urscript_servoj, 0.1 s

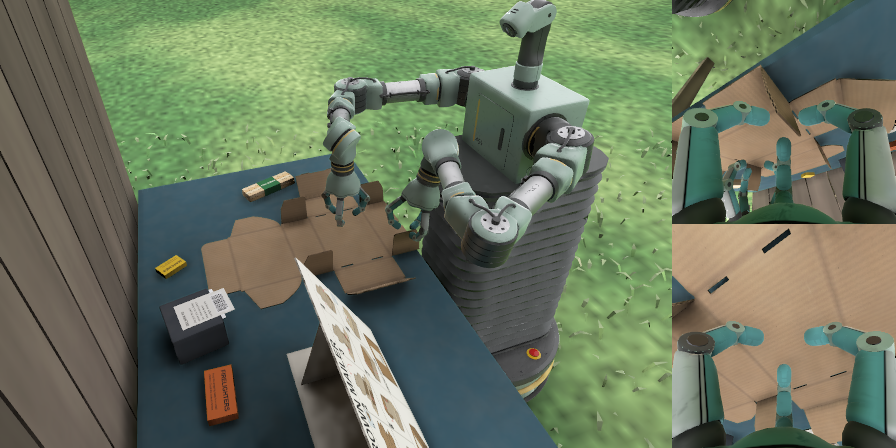R joints 91 14 -90 86 -125 110 96, 521 -24 50, 0 0 -100, -50 86 0, 50, tips 0 -33 134, 29 16 134, -29 17 134. L joints 83 33 -77 138 -154 132 142, 401 122 71, 31 0 -95, 0 100 0, 36, tips 0 26 132, 22 -13 132, -23 -13 132. Torso joints 252. Base. Camera 866 1004 853, -24 -76 -61, -95 32 -3
servoj([1.5917, 0.2522, -1.5670, 1.5054, -2.1813, 1.9262, 1.6745]) # right
rq_move(166) # right
set_thumb([0.000, -0.033, 0.134]) # right
set_index([0.029, 0.016, 0.134]) # right
set_middle([-0.029, 0.017, 0.134]) # right
servoj([1.4520, 0.5832, -1.3463, 2.4031, -2.6805, 2.2973, 2.4774]) # left
rq_move(190) # left
set_thumb([0.000, 0.026, 0.132]) # left
set_index([0.022, -0.013, 0.132]) # left
set_middle([-0.023, -0.013, 0.132]) # left
set_torso([0.252])
set_base([0.000, 0.000, 0.0000])

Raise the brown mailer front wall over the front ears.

servoj([1.5529, 0.2233, -1.5812, 1.4303, -2.1976, 1.8874, 1.6552]) # right
rq_move(161) # right
set_thumb([0.000, -0.034, 0.135]) # right
set_index([0.030, 0.017, 0.135]) # right
set_middle([-0.030, 0.018, 0.136]) # right
servoj([1.4152, 0.5942, -1.3714, 2.3852, -2.7141, 2.2578, 2.4639]) # left
rq_move(203) # left
set_thumb([0.000, 0.022, 0.132]) # left
set_index([0.019, -0.011, 0.132]) # left
set_middle([-0.019, -0.011, 0.132]) # left
set_base([0.000, 0.000, -0.0001])
